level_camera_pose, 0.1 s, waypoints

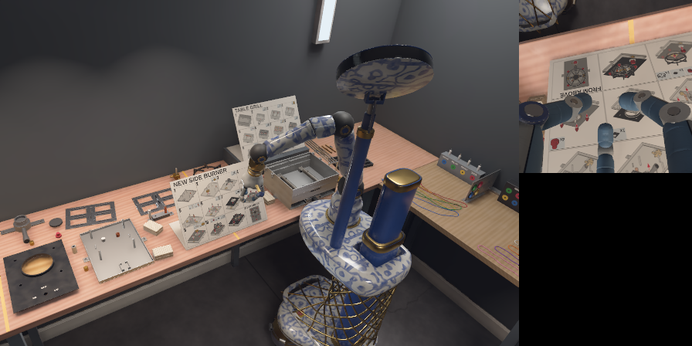R 34 1031 1319, -12 98 17, -98 -14 12, 34, tips 0 -25 146, 22 12 147, -22 13 146. Base. Camera 1202, 5 57 82, 100 -8 0
R509758580488598517402486512034t500500500i500500500m500500500 B500500500

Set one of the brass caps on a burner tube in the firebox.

R508758580488598518402486512034 B500518500
